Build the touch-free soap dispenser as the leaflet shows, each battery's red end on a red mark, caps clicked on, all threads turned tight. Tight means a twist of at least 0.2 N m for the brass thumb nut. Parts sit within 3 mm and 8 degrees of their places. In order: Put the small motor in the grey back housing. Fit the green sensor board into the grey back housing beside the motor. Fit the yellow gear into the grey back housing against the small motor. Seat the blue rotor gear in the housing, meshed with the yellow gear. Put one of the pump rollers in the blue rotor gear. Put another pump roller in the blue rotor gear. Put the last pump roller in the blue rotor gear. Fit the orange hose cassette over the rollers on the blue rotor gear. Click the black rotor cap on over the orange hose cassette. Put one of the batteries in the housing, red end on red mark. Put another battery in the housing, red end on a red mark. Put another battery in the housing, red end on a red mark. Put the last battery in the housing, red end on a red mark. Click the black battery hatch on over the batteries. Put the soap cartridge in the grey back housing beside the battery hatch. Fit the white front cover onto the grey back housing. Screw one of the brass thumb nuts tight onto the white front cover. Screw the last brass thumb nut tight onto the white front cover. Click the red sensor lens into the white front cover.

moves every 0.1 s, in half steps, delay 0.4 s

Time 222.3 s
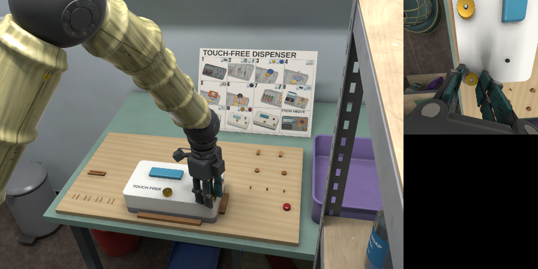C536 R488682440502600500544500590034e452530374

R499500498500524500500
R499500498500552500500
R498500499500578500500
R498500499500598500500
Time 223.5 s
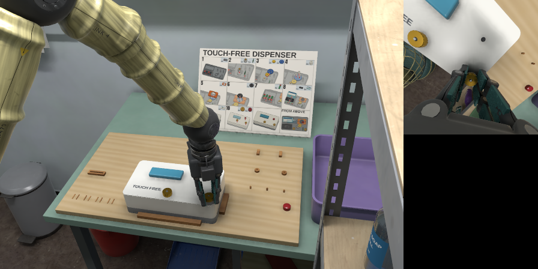C536 R488682441501600500600499495022e433526395

R500500500500608500500e435524575
R500500500500608500500
R499500502498606499500
R499502502498606499500
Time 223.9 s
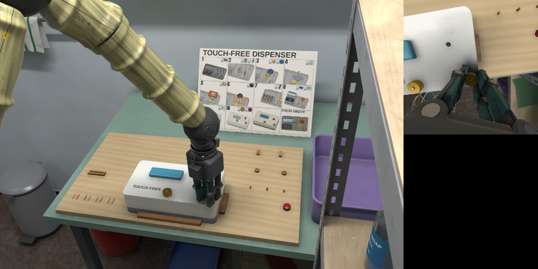C536 R488682440501600500563499422022e421528410

R500502500500608500500
R500502500500608500500
R500502500500608500500e440554572
R499502502500608500500
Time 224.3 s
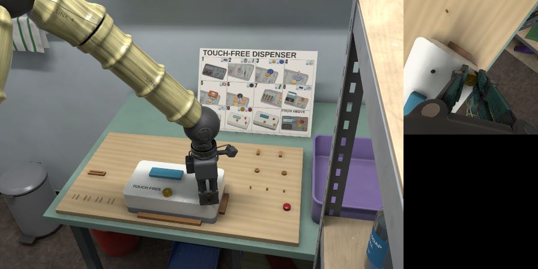C536 R488682440501600500485500401022e407535426

R499502502498608499500
R500502500498606499500
R500502500500606500500e461558549
R502502501500608500500
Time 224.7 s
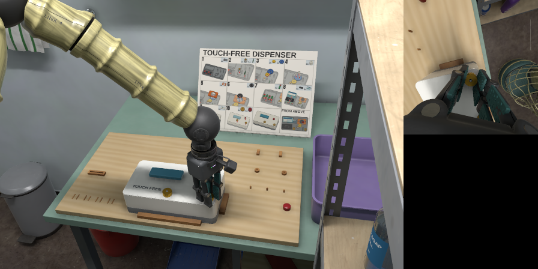C536 R488682440501600501416501445022e395546440

R501502502500608500500e469558541
R502502501500608500500
R500502500500606500500e474552532
R500502500502604499500
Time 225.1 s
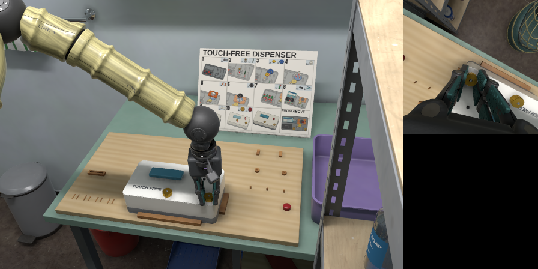C536 R488682440501600500403501525022e387558451

R499502502502592499500e481542524
R502502501500574500500
R502502501500546500500
R502502501500518500500
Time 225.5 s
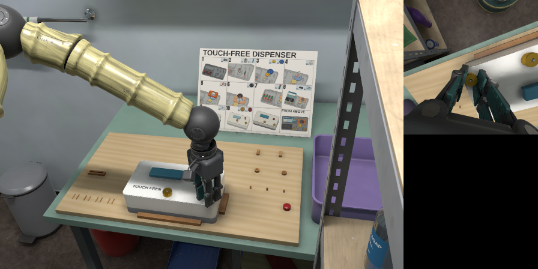C536 R487682440501600500453501588022e381569458

hold
hold
R502502501500498500512
hold
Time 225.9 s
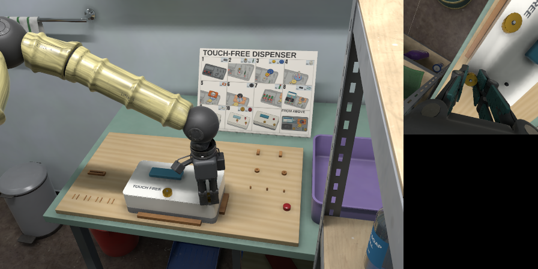C536 R487682440502600500498500600022e379574460

R500500500
hold
R499500498500492500500
R499500498500466500500e504490495
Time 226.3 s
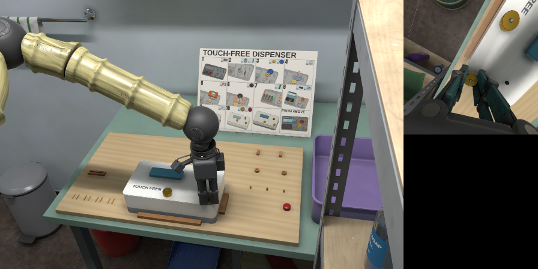C536 R488682441502600500498500600033e379574460

R500500500500440500500
R500500500498418499500
R501500498499402498500e517458478
R499500498498394499500
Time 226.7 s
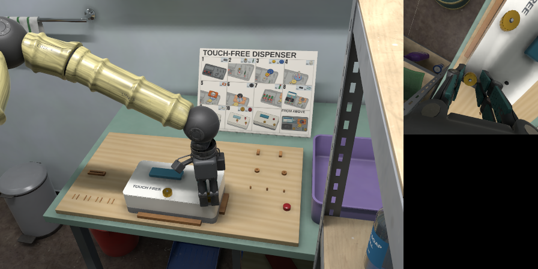C536 R488682441501600500492500600034e379573460

R498500499498392499500e523452469
R498500499498392499500
R499500498498392499500e530448461
R501500498500392500500
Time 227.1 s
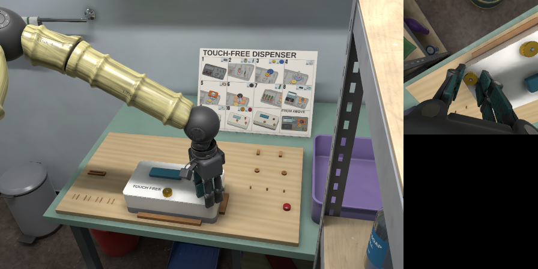C536 R488682441502600500432501574034e384564455

R500500500500392500500e536446454
R500500500499392498500
R498500499499390498500
R499500498500392500500
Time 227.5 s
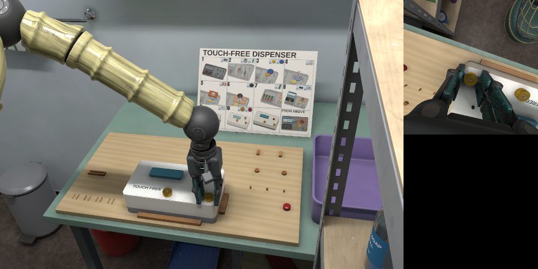C536 R488682440501600499400501499034e391552446

R501500498500392500500e551454440
R500500500498392499500
R498498501498392499500
R498498499498392499500
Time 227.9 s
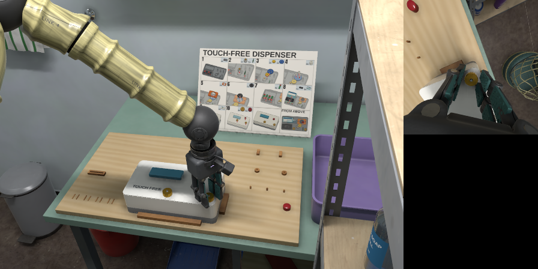C536 R487682441502600500434501425034e401540433

R501498498498392499500
R500498500500392500500
R498498499500392500500
R499498498498394499500
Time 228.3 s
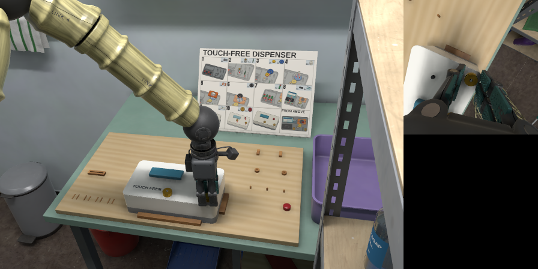C536 R488682441501600500511499401034e413532419

R498498499498394499500
R498500501500392500500
R500500500500392500500e553498438
R501498498498394499500
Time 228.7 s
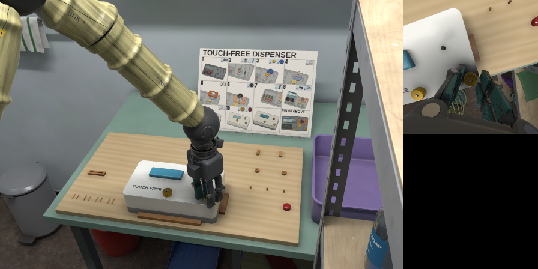C536 R488682440501600500582499442034e426527404

R498498499498394499500
R498498501500392500500
R501500498500396500500
R499500498498414499500
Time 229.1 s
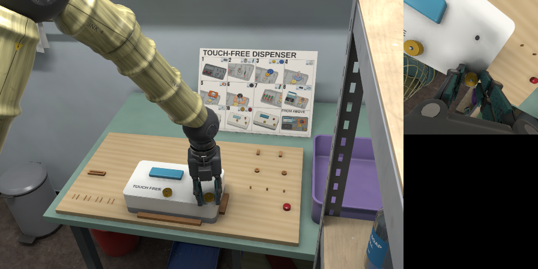C536 R488682440502600500598498522034e438527390

R498498499498436499476
R498498501500466500500
hold
hold
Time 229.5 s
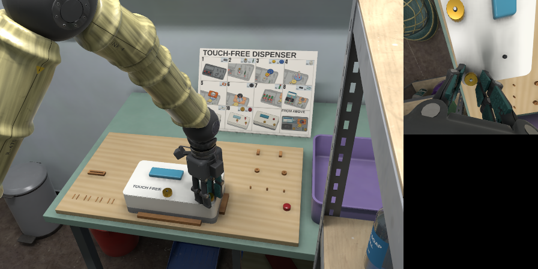C536 R488682440502600500552499585034e450529376

R498500499500508500500
R498500499500532500500
R498500499500558500500
R498500499500584500500
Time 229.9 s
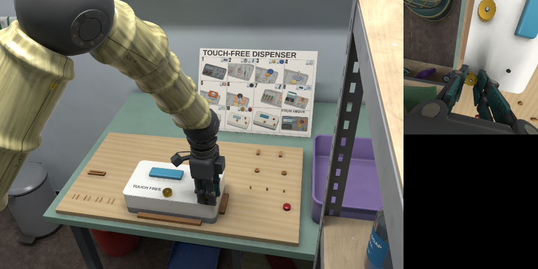C536 R488682441502600500532499595023e452530373

R498500499500602500500
R498500499500610500500
R498500499498610499500
R498500499498610499500
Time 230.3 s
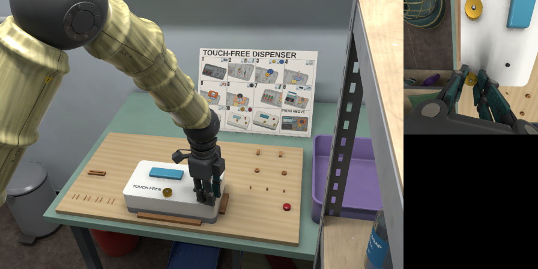C536 R488682441501600500560499580023e446528380

R498500499498608499500e436502577
R500500500500608500500
R500500500500608500500
R500500500500608500500
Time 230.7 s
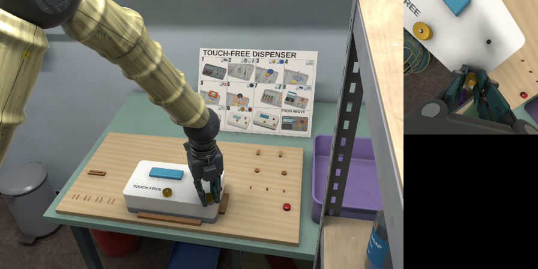C536 R488682441501600500600499509022e434526394

R500500500498608499500
R500500500498608499500e431528580
R499500502500608500500
R499500502501608498500
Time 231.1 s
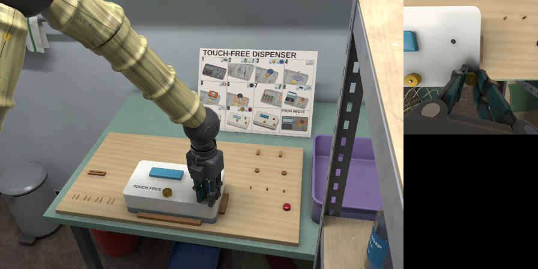C536 R488682440501600501573500432022e422528409

R500500500501608498500
R500500500500608500500e439548574
R499500502500608500500
R499500502500608500500
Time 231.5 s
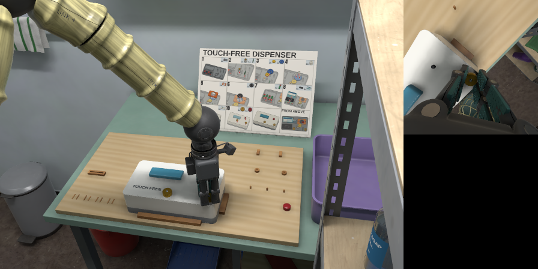C536 R488682440501600500498500400022e408534424

R500502500500608500500
R500502500500610500500e452560557
R500502500500610500500
R500502500500608500500e463560548
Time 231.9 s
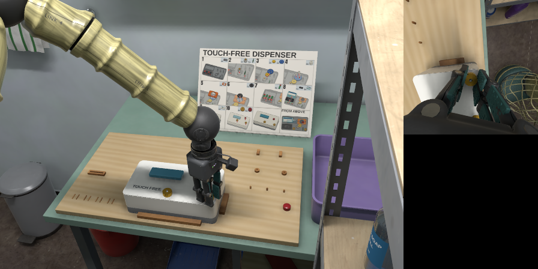C536 R488682440501600500424501435022e396545439

R500502500500608500500
R500502500500606500500e471554537
R500502500500602500500
R500502500500588500500e480544526
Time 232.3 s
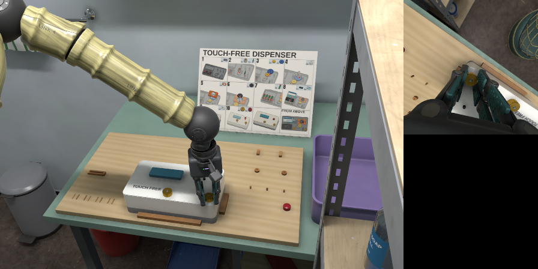C536 R488682440501600500401501514022e387558450

R500500500500568500500
R500500500500540500500
hold
hold
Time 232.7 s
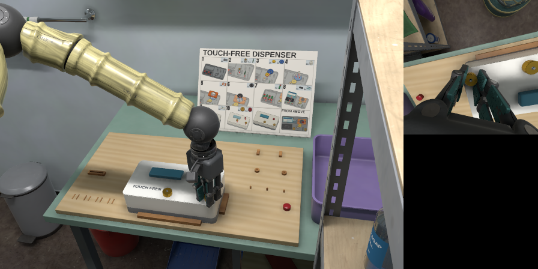C536 R488682440501600500440501580023e381568457

R500500500500502500511
hold
hold
hold
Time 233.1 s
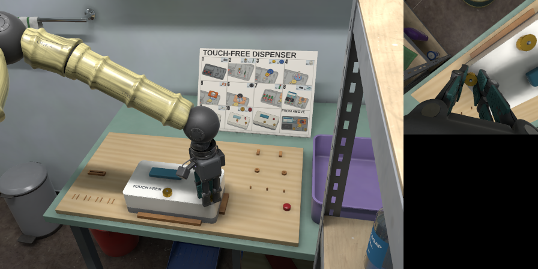C536 R488682440501600500460501592023e380570458

hold
hold
R500500500
hold
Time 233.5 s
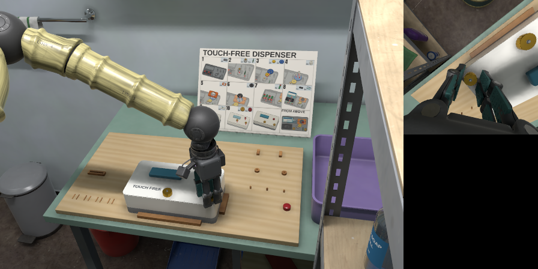C536 R488682441501600500461501592034e381570458

R500502500
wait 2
R504484499
R515468500501494498503e502490494
R549472504501482498500e537494494
R587488508500470500500e581500492
R614510510499458502500e610506486
R623522508500448500500e620512480
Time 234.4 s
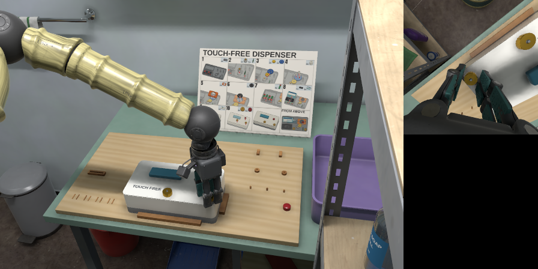C536 R489680441501600500460501592034e381569457

R622522510501442498500e621518477
R618522511501442498500e618524474
R608528508501450498500e608528473
R596534507502460499500e593532475
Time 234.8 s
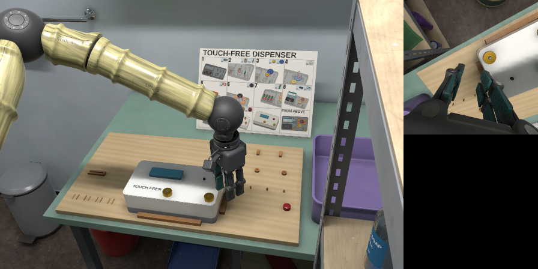C536 R509679442500600499437501578037e403570455

R567536505502472499500e568532482
R539534503501484498500e543526489
R514528502e520516495
R499520502e506510500
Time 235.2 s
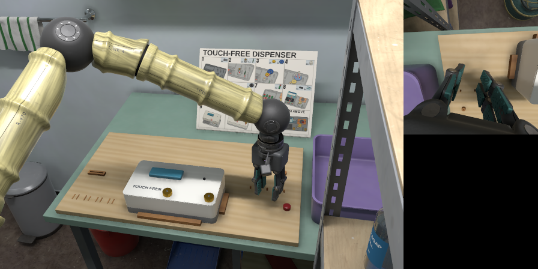C536 R534685445500600499412500547037e427577449

Re501506502
R498502499
hold
hold
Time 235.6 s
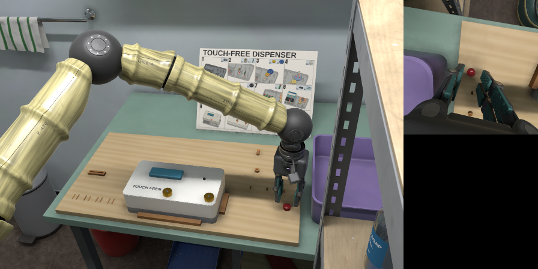C536 R542693445500600499407500537037e433581448

hold
R498498499
hold
hold
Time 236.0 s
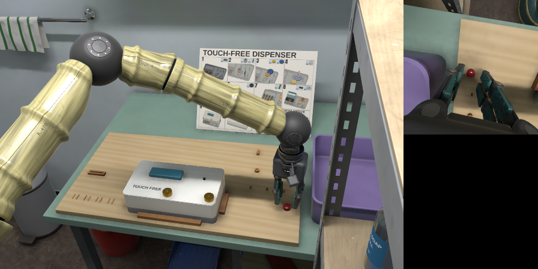C536 R542694445500600500407501538037e434582448

R500510500
R498520499
R498526499
R498524499
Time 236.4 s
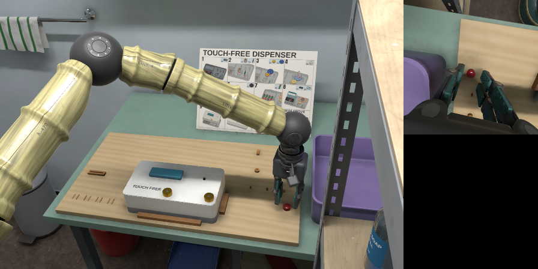C536 R542694445501600500407501538037e434582448

R500518500
R500510500
R498504499
R498502499
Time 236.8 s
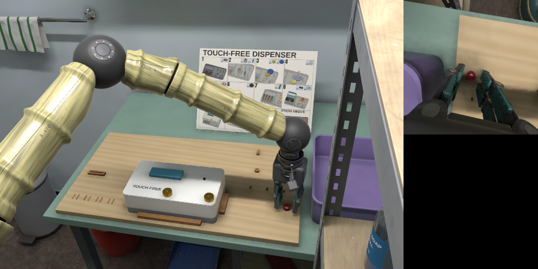C536 R542699445500600499407501538037e435585448

hold
hold
R498498501498500501471
hold
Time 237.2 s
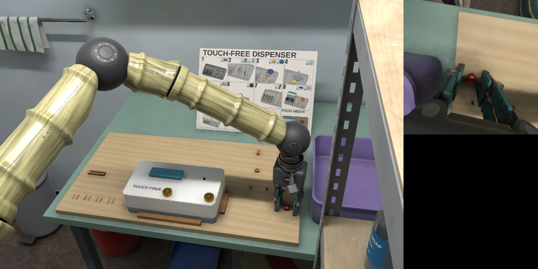C536 R542701445501600500407501538037e436585448

hold
hold
hold
hold
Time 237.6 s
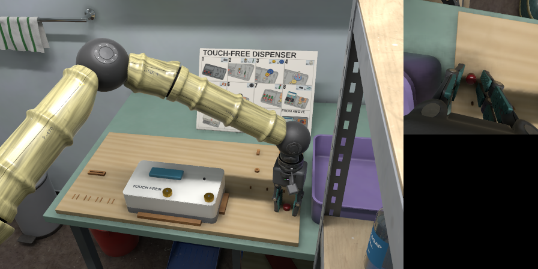C536 R542701445500600498407500538023e436586449

hold
hold
R498496499
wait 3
R496482499501498498500
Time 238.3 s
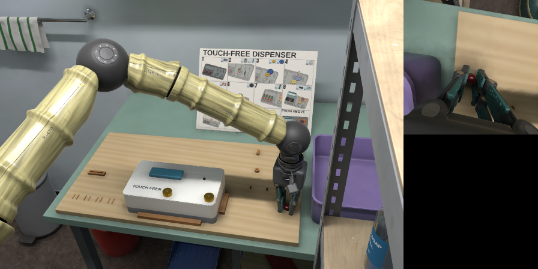C536 R542701445500600498407500538018e436586449

R489462501501494498500
R465446507500486500500e464460502
R436442513500474500500e440446506
R411442520500460500500e424434505
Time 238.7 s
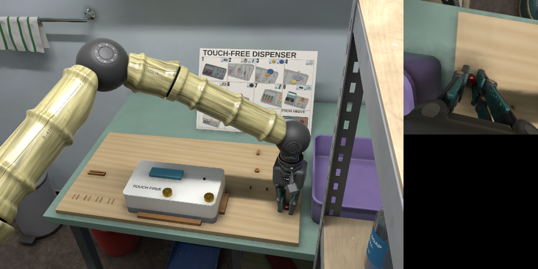C536 R542700445500600499407501537018e435585448

R398444523500450500500e415426498
R393448523500446500500e413424492
R393452523499442502500e415428486
R393454525498442501500
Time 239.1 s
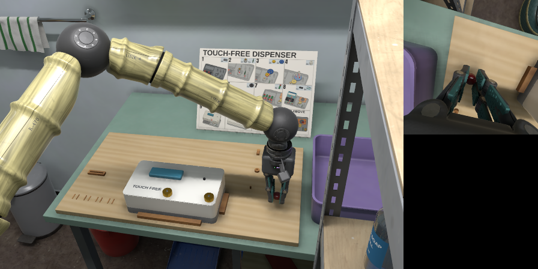C536 R529688448501600500402501518018e423573449

R393456525498446501500
R400464523499456502500
R415476519499466502500
R440496514499476502500
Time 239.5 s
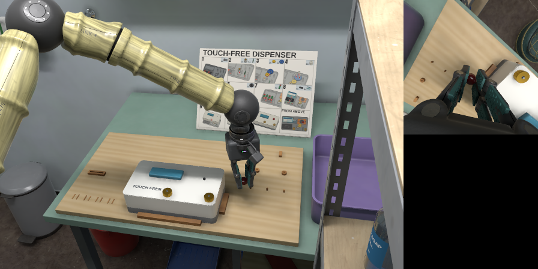C536 R506678454502600500403502475018e403556446

R462514510499486502500e477496502
R482518505
R493514502
R498508499
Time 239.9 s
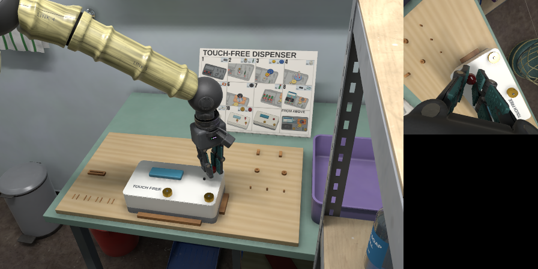C536 R488672458501600500413501450018e389547442

R498504499
R498502499
hold
R500500500
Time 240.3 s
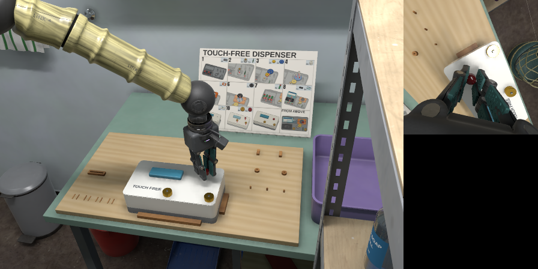C536 R486676459501600500414500448018e388548443

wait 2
R494506507
R490514512
R493516509
R497516503
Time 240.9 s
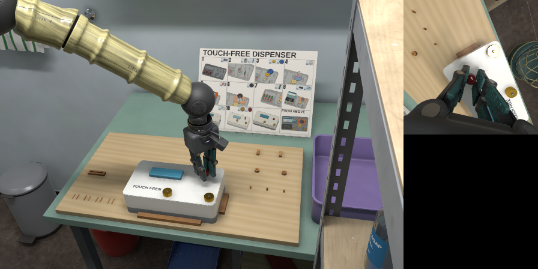C536 R486676459501600500414500448018e388548443

R500514500
R500510500
R498506499
hold
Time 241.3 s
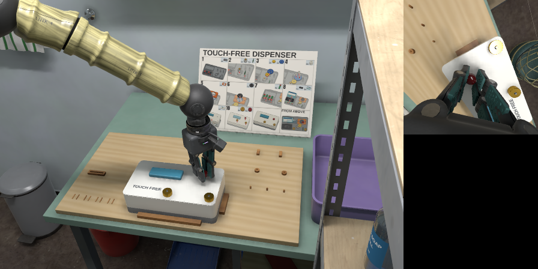C536 R484679460501600500414500448018e389550444

hold
hold
R500500500
R500504500
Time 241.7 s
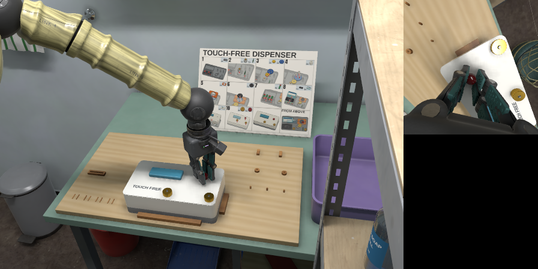C536 R485681460501600500414501448018e389550445

R498508499
R498512499
R500512500
R500518500
hold
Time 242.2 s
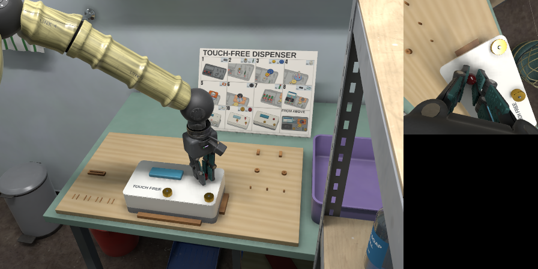C536 R485682460501600500414500448018e390551445

hold
hold
hold
R500520500
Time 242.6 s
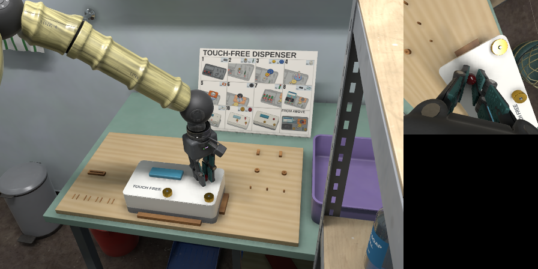C536 R485683460501600500414501448018e390551445

R500522500
hold
hold
hold
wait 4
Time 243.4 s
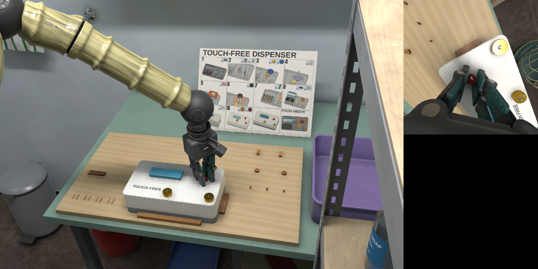C536 R485683460501600500414501448018e391551445

hold
hold
hold
hold
